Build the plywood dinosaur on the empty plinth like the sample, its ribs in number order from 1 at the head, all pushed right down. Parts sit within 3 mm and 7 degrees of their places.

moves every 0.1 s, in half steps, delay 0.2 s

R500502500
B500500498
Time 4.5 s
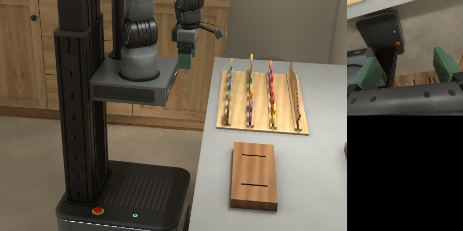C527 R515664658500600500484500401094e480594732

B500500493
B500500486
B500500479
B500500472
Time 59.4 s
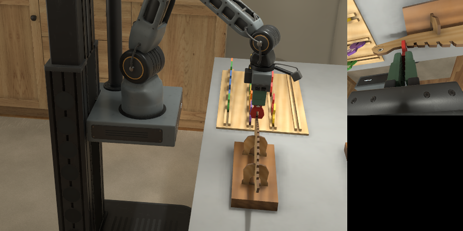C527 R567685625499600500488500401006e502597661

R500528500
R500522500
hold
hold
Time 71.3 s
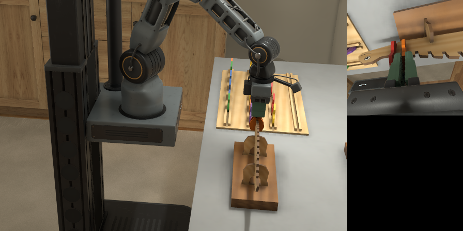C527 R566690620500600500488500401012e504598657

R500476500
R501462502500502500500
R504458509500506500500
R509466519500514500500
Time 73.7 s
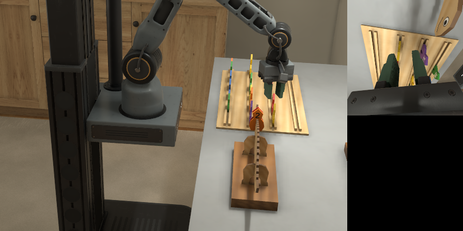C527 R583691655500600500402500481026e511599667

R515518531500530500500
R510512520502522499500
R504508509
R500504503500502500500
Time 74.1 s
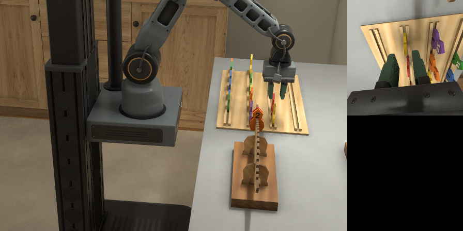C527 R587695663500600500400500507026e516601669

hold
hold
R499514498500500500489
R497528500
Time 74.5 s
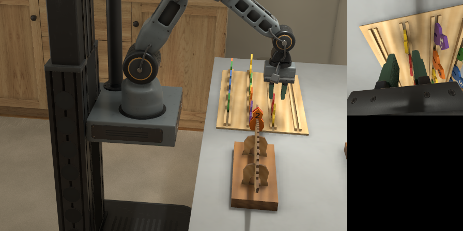C527 R588695664500600500401500512026e516602669

R496540501501500502500
R498544501
R500542500
R500532500
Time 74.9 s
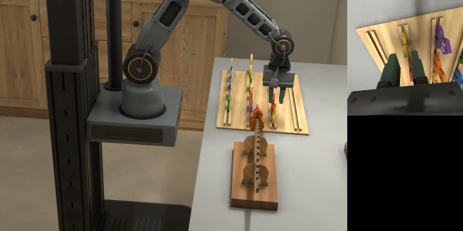C527 R587700664500600500401500512018e518603669

R498518501
hold
R500502500
R502502499500500500484
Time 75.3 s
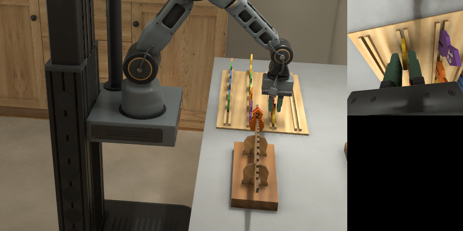C527 R587707664499600501401499512015e522605669

hold
hold
hold
hold
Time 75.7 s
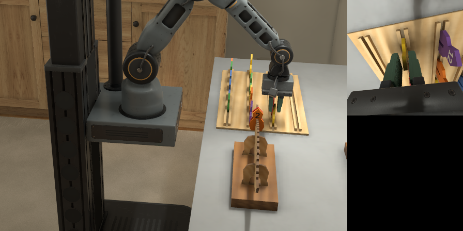C527 R587707664499600501401499512015e522605669

hold
R500500500
R500486500
R500468500
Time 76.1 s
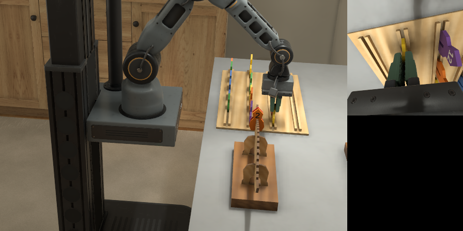C527 R587707664499600501401499512006e522605669

R497438500
R497414500
R499404498
R498408497
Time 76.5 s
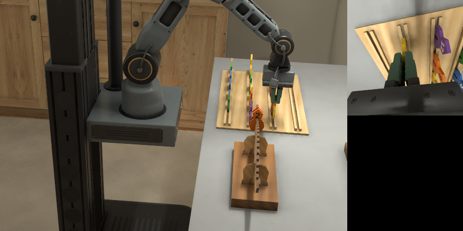C527 R587697664500600501401500512006e518602669

R493430490500492500500
R489456481500482500500
R483474470500472500500
R478484464500466500500
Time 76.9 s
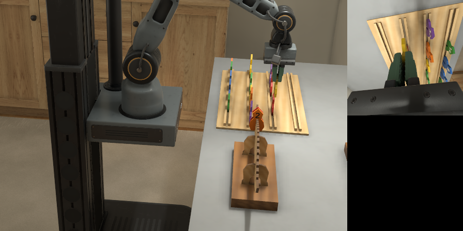C527 R586679663500600501400500508006e509598670

R476488461500464500500
R477490462500464500500
R476490461498464501500
R475490459498464501500
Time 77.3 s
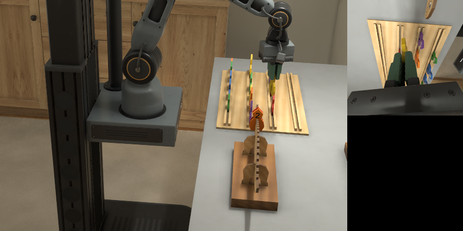C527 R581675655500600501402500482006e504597668

R475490459500464500500
R476490461500464500500
R475488456500464500500
R473488453498464501500
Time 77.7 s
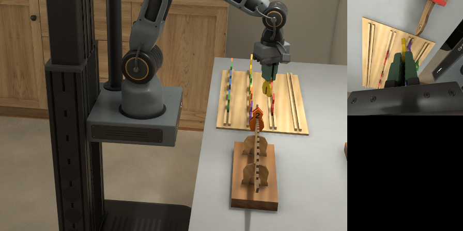C527 R575672645500600501412500453006e499595667

R470486452498464501500
R471486454500464500500
R476490461500464500500
R481492467500464500500
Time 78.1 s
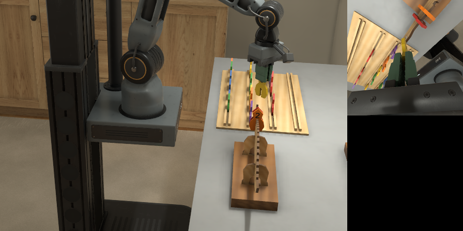C527 R570669636499600500425500434006e496595666

R484494472498464501500
R484496472498466501500
R481498467500464500500
R476500461500464500500
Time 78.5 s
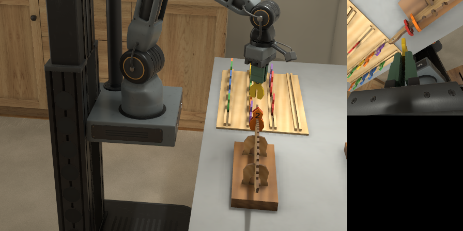C527 R566667629499600500446500416006e494594666

R471502454500464500500
R470504452500464500500
R476506461500466500500
R484510472498472501500
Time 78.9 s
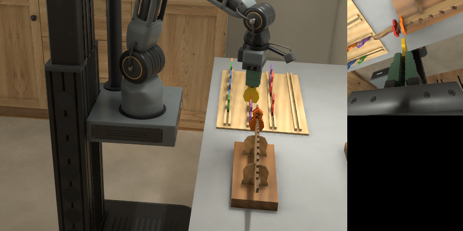C527 R559666619499600501474500404006e492594664

R492508486497484500500
R498504497500494500500
hold
R500502500500500500500
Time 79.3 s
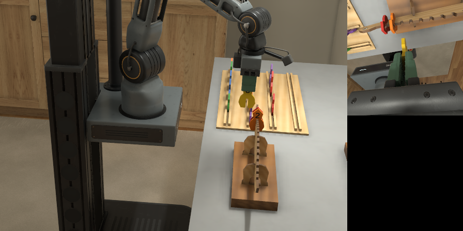C527 R557667615499600500487500401006e492594663

R502504499
R516510498
R532520496
R539534496
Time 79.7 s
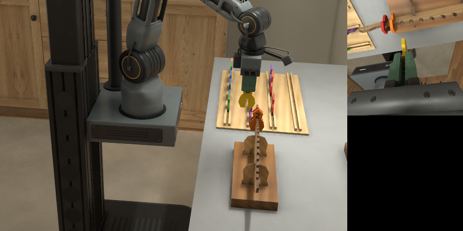C527 R558668615499600500487500401006e493594663

R538544497
R525546497
R509542499
R500538500
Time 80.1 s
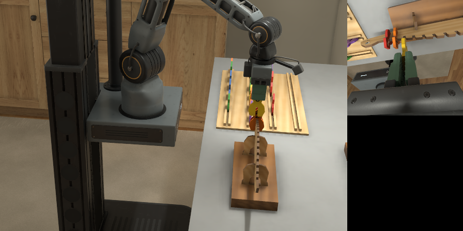C527 R565675614499600500487500401006e499596659

R500534500
R502534499
R500534500
R500530500
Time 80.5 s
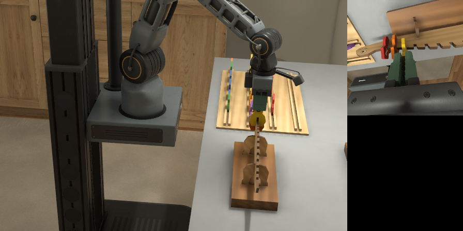C527 R566682614499600500487500401006e502598657

R500522500
R500514500
hold
hold
